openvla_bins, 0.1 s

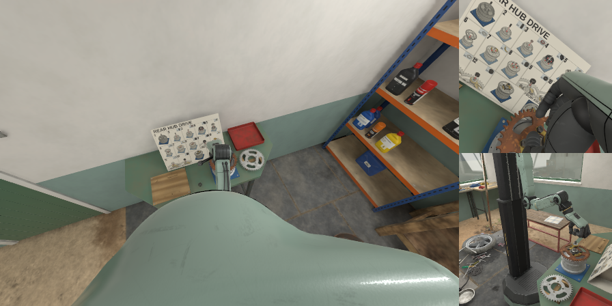R -87 27 913, 0 53 85, -30 -81 51, 14, tips 22 33 129, 23 80 130, 7 52 90, -13 48 79. Base. Head -14 58. Camera 993, 0 -53 -85

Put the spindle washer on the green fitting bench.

137 122 127 128 129 129 31 128 128 128 128 128 128 128 128 128 128 128 128 128 128 128 128 128
